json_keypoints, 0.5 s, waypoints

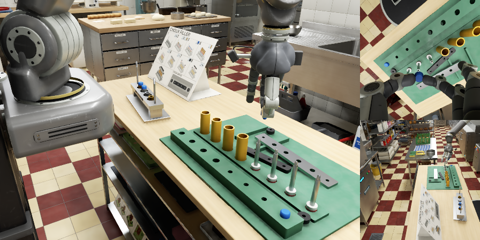R 521 -153 1061, 0 0 -100, 62 78 0, 13, tips 0 -22 158, 30 95 176, 0 15 160, -30 100 175. Base. Camera -19 -650 1375, 46 78 -44, 86 -51 0
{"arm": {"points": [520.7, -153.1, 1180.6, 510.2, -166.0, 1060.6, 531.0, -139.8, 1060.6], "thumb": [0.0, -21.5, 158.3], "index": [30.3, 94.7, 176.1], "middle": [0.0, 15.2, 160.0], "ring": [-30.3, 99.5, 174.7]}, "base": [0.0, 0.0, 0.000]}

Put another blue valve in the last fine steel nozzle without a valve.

{"arm": {"points": [527.5, 43.6, 1177.7, 524.7, 34.1, 1057.7, 528.8, 54.3, 1057.8], "thumb": [0.0, -16.5, 155.6], "middle": [0.0, 7.6, 156.2], "ring": [-30.3, 99.7, 174.6]}}
